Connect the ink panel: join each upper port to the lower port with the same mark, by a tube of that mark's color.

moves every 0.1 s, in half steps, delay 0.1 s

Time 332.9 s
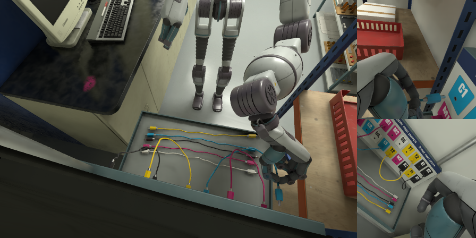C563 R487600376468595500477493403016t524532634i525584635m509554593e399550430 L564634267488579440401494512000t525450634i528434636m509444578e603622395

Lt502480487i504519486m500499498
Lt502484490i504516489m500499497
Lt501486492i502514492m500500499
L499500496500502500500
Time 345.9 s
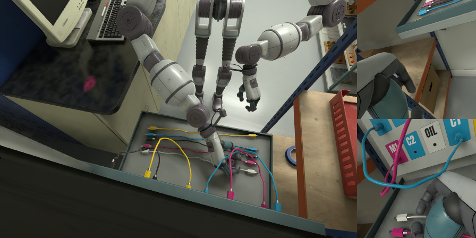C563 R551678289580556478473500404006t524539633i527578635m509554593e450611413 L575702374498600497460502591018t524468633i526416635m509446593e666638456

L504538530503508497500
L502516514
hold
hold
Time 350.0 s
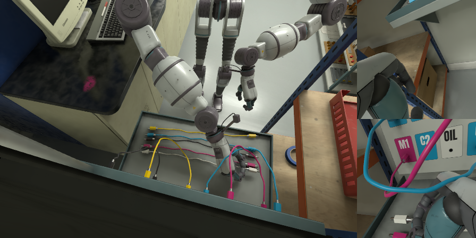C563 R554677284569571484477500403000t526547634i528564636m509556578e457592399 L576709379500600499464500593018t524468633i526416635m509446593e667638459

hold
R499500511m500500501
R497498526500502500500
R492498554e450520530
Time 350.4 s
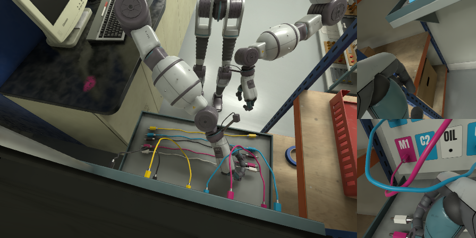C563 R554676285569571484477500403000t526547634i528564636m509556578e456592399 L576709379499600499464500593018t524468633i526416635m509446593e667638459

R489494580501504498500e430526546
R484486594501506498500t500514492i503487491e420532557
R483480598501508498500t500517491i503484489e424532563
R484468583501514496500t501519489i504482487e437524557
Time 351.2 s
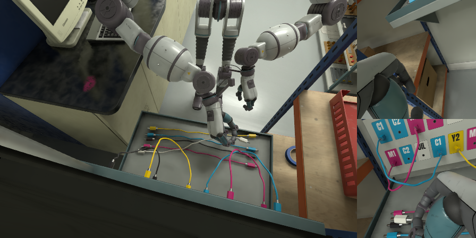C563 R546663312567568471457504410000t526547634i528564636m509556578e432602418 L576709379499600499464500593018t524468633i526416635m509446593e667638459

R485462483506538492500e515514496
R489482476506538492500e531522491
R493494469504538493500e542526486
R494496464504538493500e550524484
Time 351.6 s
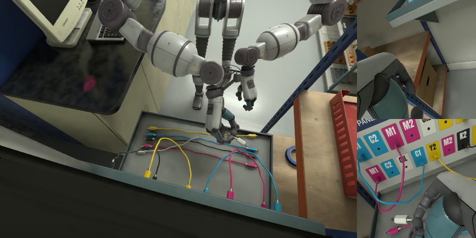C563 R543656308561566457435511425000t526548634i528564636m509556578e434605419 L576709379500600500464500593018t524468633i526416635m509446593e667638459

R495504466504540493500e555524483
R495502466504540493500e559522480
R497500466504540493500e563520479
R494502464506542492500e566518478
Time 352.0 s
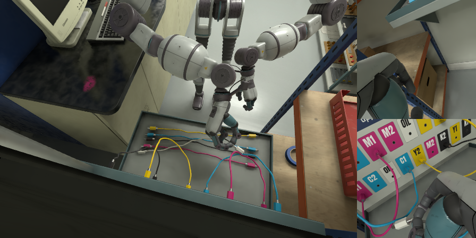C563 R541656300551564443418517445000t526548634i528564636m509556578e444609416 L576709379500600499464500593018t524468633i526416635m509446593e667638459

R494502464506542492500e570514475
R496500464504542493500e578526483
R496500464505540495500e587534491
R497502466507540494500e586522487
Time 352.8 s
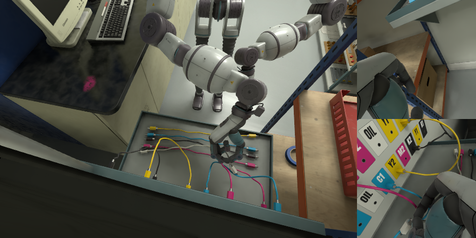C563 R537656285521565427405530499000t526548634i528564636m509556578e473615408 L576709379500600499464500593018t524468633i526416635m509446593e667638459

R495498458503532495500e576472469
R492498457503524497500e567468471
R490498457503518497500e554460471
R492502465501512498500e536460471
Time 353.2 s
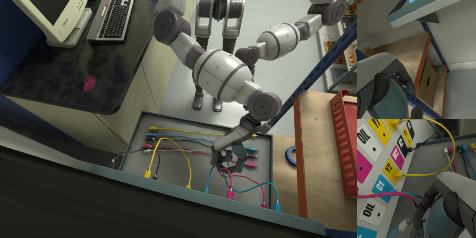C563 R535655276509567426408534520000t526548634i528564636m509556578e488610402 L576709379500600499464500593018t524468633i526416635m509446593e667638459

R493498475500508500500e521468478
R496496487500504500500e509480487
R499500496
Rt502523486i505478484m500500499
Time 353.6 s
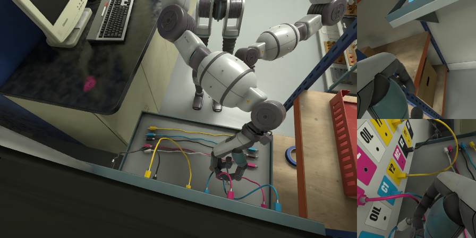C563 R534656272505567426409534525000t526548634i528564636m509556578e494604398 L576709379500600500464500593018t524468633i526416635m509446593e667638459

Rt501519489i504481487m500501497
Rt500515491i503485489
Rt500513493i503487491m500500499
Rm500499501
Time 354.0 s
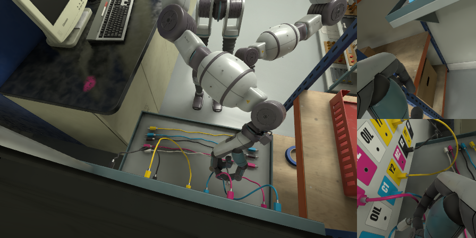C563 R534656271505567426409534525000t526547634i528564636m509557576e494603398 L576709379500600500464500593018t524468633i526416635m509446593e667638459

Rm500499502
hold
hold
R501500502m500500501
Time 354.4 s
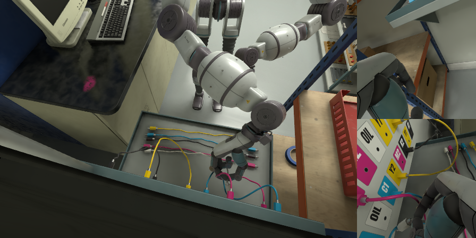C563 R534656271505567426409534525000t526547634i528564636m509556577e494603398 L576709379500600500464500593018t524468633i526416635m509446593e667638459

R502500508e491496498
R505500519500502500500e485500500
R506498529
R509502541502502499500
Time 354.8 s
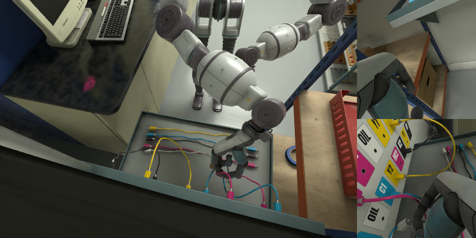C563 R535655274505567426409534525000t526547634i528564636m509556578e492603398 L576709379500600500464500593018t524468633i526416635m509446593e667638459

R508500545502504501500t501516491i504484489
R507500554504504501500t501519489i504482487
R505504563504506501500t502521487i505480485e481540528
R501504570504506499500t502524485i505478483e481548536
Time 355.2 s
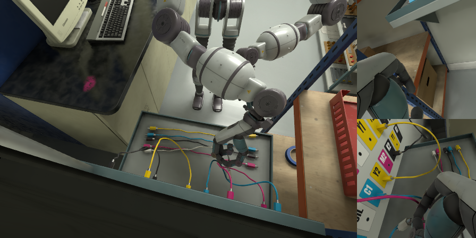C563 R536656285503569427410533528000t526547634i528564636m509556578e488608401 L576709379499600500464500593018t524468633i526416635m509446593e667638459

R500506575504506501500t503526483i506476481e484552540
R498502575502506501500t503527482i506475480e486548541
R498508577504508501500e489550542
R497504573504508501500e490544540 L500500500
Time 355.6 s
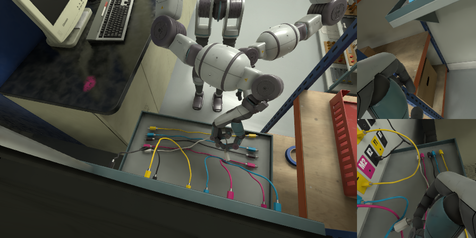C563 R535657301500570429411532532000t526548634i528564636m509556578e484618409 L576709379500600500464500593018t524468633i526416635m509446593e667638459

R501506570504506501500e494542539
R501504556502504501500e496532532
R500504539502504501500
R500502521
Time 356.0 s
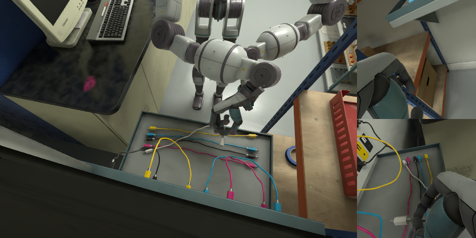C563 R535657314497572431412532536000t526548634i528564636m509556578e481627417 L576709379499600499464500593018t524468633i526416635m509446593e667638459

R500502508t502523485i505478483m500500499
Rt501519488i504481486m500501498
Rt500516491i503484489
Rt500513493i503486491
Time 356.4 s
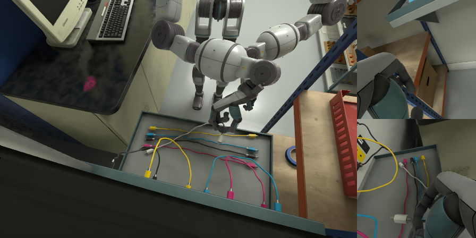C563 R535658315496572431412531537000t526548634i528564636m509556577e481628418 L576709379500600500464500593018t524468633i526416635m509446593e667638459

Rm500500501
hold
hold
Rm500499501
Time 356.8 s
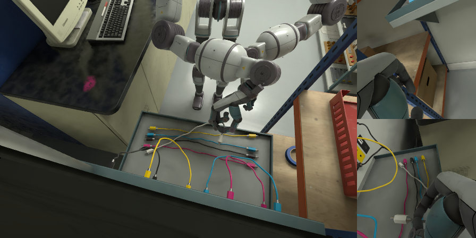C563 R535658316496572431412531537000t526547634i528564636m509557577e481628418 L576709379500600500464500593018t524468633i526416635m509446593e667638459

hold
hold
R510490497496498501500e514510506
R521478494492496500500e529518515
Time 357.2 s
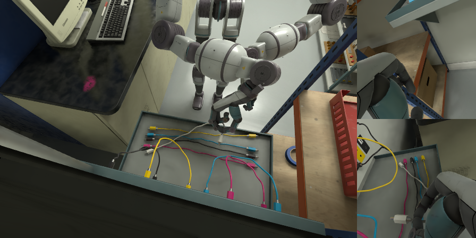C563 R535658315496572431412531537000t526547634i528564636m509556578e481628418 L576709379500600500464500593018t524468633i526416635m509446593e667638459

R539460491488492501500t500515492i503485490e547526520
R551446482484490502500t501517490i504483488e560526523
R542454465484490502500t501520488i504481486e558516513
R524468444484492502500t502522486i505478484e527486486
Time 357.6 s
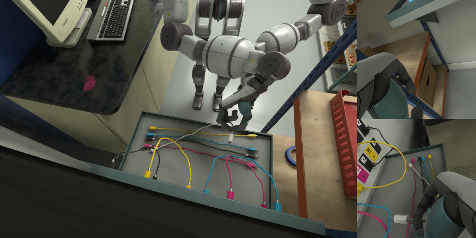C563 R543649312501566425410533529000t526547634i528564636m509556578e490632422 L576709379500600500464500593018t524468633i526416635m509446593e667638459

R499490421490494501500t502525484i505476482e497458457
R480508406t503527482i506475479e491448446
R467522403e492446448 L500502500502500499500
R466528408e492444450 L500500500
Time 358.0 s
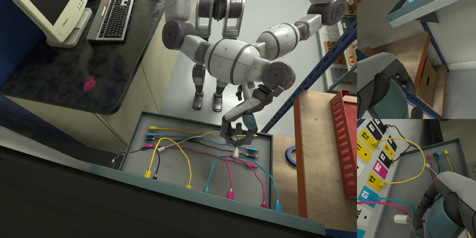C563 R543647295502562422409534524000t526548634i528564636m509556578e493626415 L576709379500600500464500593018t524468633i526416635m509446593e667638459

R466530416e491442451
R467538426e490442455
R468534436e493442458
R472524443e504452468
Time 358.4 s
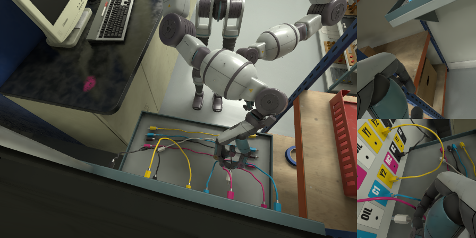C563 R536654279502562421409534524000t526548634i528564636m509556578e493614405 L576709379500600500464500593018t524468633i526416635m509446593e667639459

R481516460e509468479
R489510476e507482488
hold
Rt502524484i505477482
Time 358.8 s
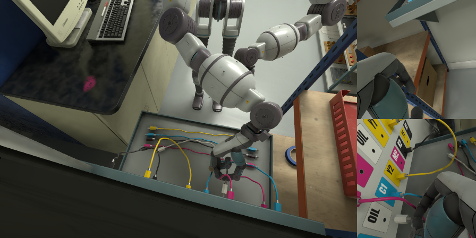C563 R533657271503562421409534524000t526548634i528564636m509556578e494607400 L576709379500600500464500593018t524468633i526416635m509446593e667639459

Rt501520488i504480486m500501498
Rt501516490i504484488
R499500498t500513492i503486490
Rm500500501
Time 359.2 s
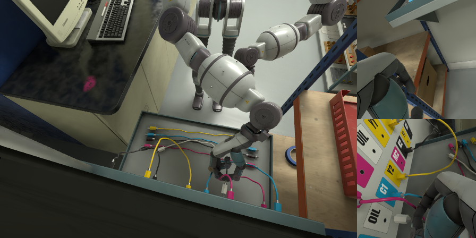C563 R533657271503562421409535524000t526548634i528564636m509557576e494607400 L576709379500600500464500593018t524468633i526416635m509446593e667638459

hold
hold
R500498494
R501498489m500499501
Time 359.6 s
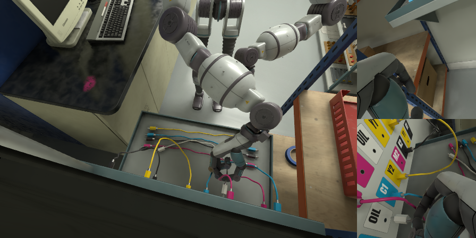C563 R533657271503562421409535524000t526547634i528564636m509557577e494606400 L576709379500600500464500593018t524468633i526416635m509446593e667638459

R502498485
R503500487
R501500489e508486492
R500500492
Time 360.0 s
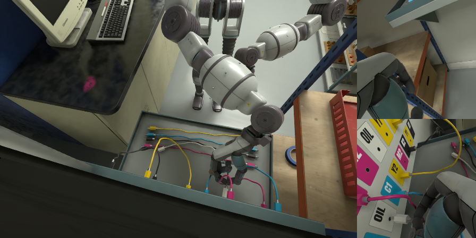C563 R533657268503562421409535524000t526547634i528564636m509556578e497605398 L576709379500600500464500593018t524468633i526416635m509446593e667638459

R496502493
R498504494
R498504494
R498502494
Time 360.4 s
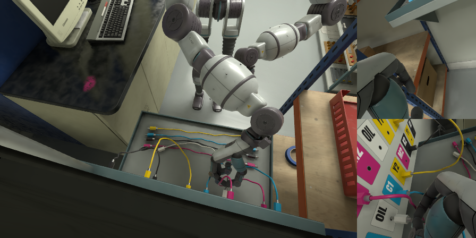C563 R533658267503562421409535524000t526547634i528564636m509556578e498603398 L576709379500600500464500593018t524468633i526416635m509446593e667638459

R496502495
R499502496
R499500498
hold
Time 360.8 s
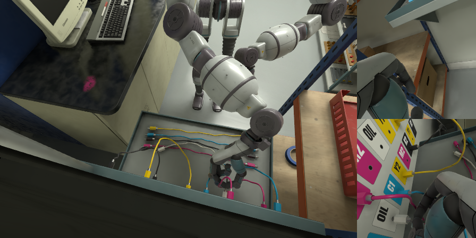C563 R533658266503562421409535524000t526547634i528564636m509556578e499602397 L576709379500600500464500593018t524468633i526416635m509446593e667638459

hold
hold
R499500496
R497502490
R496500487
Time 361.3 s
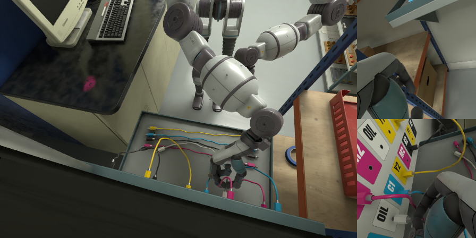C563 R532658265503562421409535524000t526547634i528564636m509556578e500602397 L576709379500600500464500593018t524468633i526416635m509446593e667638459

R498500486
R496500487
R496502485t500515492i503485490
R495502483t501518490i504483488
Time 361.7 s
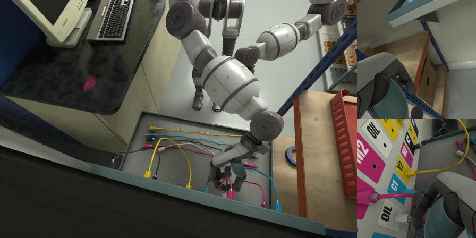C563 R532658263503562421409535524000t526547634i528564636m509556578e502600396 L576709379500600500464500593018t524468633i526416635m509446593e667638459

R494500477t501520488i504480486
R493500475t502522486i505478484
R493500473t502524485i505476483
R492500471t503526483i506474481
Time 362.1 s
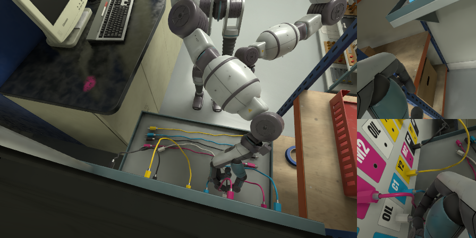C563 R532658263502561421409535524000t526548633i528565635m509556578e504599396 L576708380500600500464500593018t524468633i526416635m509446593e667638459

R491500469
hold
hold
hold
R491500474
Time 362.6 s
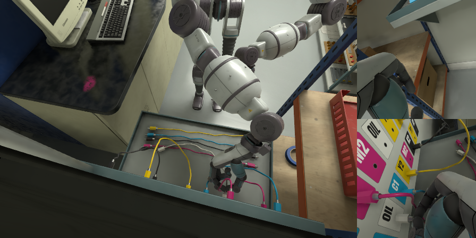C563 R532658262502561421409535524000t526548633i528565635m509556578e505599396 L576708380500600500464500593018t524468633i526416635m509446593e667638459

R492500479
R496502485
R497502490
R498502494
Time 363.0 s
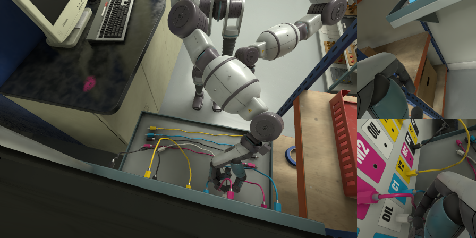C563 R532658263502561421409535524000t526548633i528565635m509556578e504600396 L576708379500600500464500593018t524468633i526416635m509446593e667638459

R500502500
R501502504
R502502506
hold
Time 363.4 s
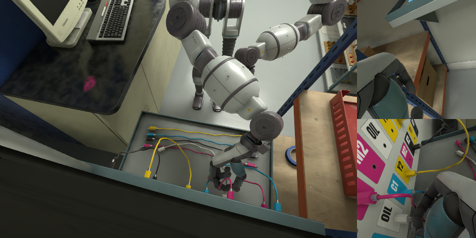C563 R532658263503561421409535524000t526548633i528564636m509556578e502601397 L576709379500600500464500593018t524468633i526416635m509446593e667638459

R501502504
Ri506475480
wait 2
R502500501t501519488i504483486m500500503
R502500499t499501496i500502496m500498508e497494497
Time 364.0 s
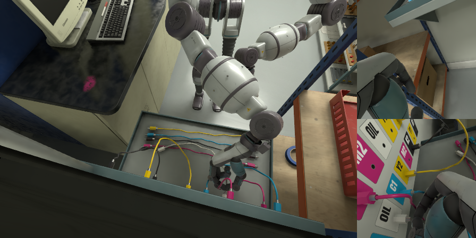C563 R532658264503562421409535524000t526548634i528564636m509555578e501601397 L576709379500600500464500593018t524468633i526416635m509446593e667638459

Rt498487501i498517499m500499509e496492495
R500500500t498484500i498520500m500500507
Rt498483501i497520501m500500503
R498498499t499493500i498513500m500500505
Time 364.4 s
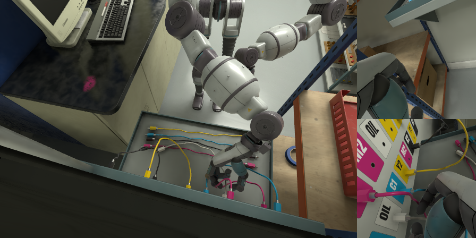C563 R533658264503562421409535524012t525535633i526581635m509554588e501600396 L576709379500600500464500593018t524468633i526416635m509446593e667638459

Rt500499500m500500505
R498500499t500502500m500501505
Ri499501501
Ri500500501
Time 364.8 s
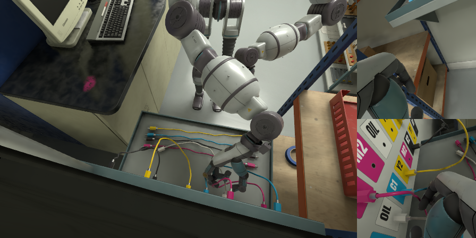C563 R532658264503562421409534524020t524532633i525590634m509554594e501600396 L576709379500600500464500593018t524468633i526416635m509446593e667638459

Ri500498501
Ri500498500
Ri500497500
Rm499500500
R500498500i500498500 Lt500497500i500503500
R501496502i500498500m500499499 Lt499495500i500505500
R502490508 Lt500496500
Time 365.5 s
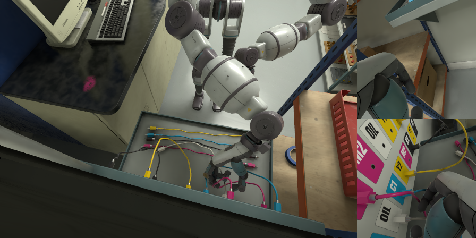C563 R532658264502562421409535524017t524533633i525585635m508555594e501600396 L576709379500600500464500593015t524467633i526417635m509446593e667638459

R505484517i500498500 Lt500497500i501504500
R506472529501496502500
R510458545503494503500 Lt500498500
R512444559504492505500m500501500 Lt500498500
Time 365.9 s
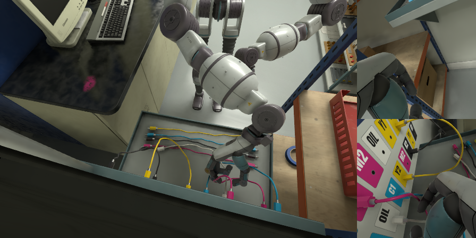C563 R533653269503562422409534523016t524533633i525583635m508554593e496602397 L576709379500600500464500593009t524463633i527422635m509446593e667638459

R517432570506490507500i500501500e436508509 Lt500501499i500502499
R517426576506490507500e438500507 Lt501494497i501508497m500500497
R517422576508490506500e445496505 Lt500499500i500500501m499500500
R518428574508488508500e455494502 L495496497499500502500t500495499i500503499m500500499
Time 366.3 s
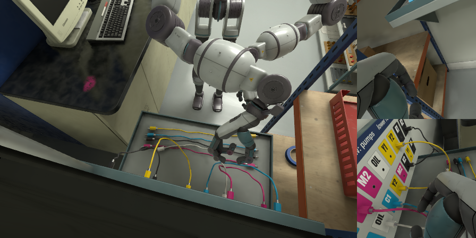C563 R536639284505565424406529518017t524532633i525584635m508555593e483605399 L576709379500600500464500593003t525459632i527427633m509446591e667638459

R517434570509486510500e463490500 L483488492497500505500t499502502i499496502m500500502
R515446560511484511500e468486498 L463472485495500512500
R510462545514480515500e472482495 L440458477493500521500
R509480531517476516500e476480494 L426450471490500525500t500501500
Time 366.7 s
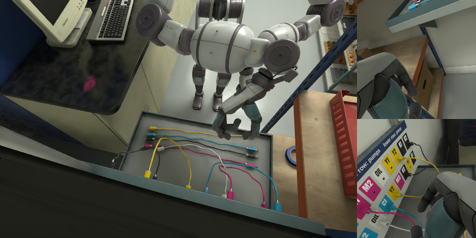C563 R539627298508570429403521509017t524532633i525584635m508555593e474603400 L570705377494600497464500593005t524460633i526423635m509446593e666639458

R506490521517472518500e475478492 L418442465489500528500
R505494517518472520500e475474492 L415438463488500530500
R505498517520470519500 L414440466488500530500
R507494519520470519500 L414440466488500530500
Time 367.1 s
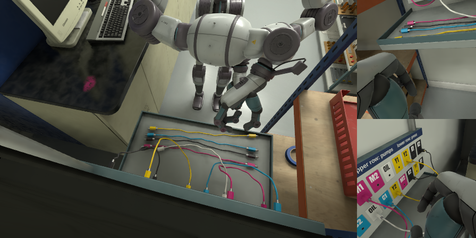C563 R541626303511579440401507491017t524532633i525584635m508555593e469599399 L552693369474596490464500593006t524461633i526423635m509446593e660642456

R505494517518470520500 L414440466488500530500e458516485
R505498517518470520500 L414442466488500530500
R507496517517470518500 L414442466488500532500
R507496517520470519500 L412450466490500532500e447522490
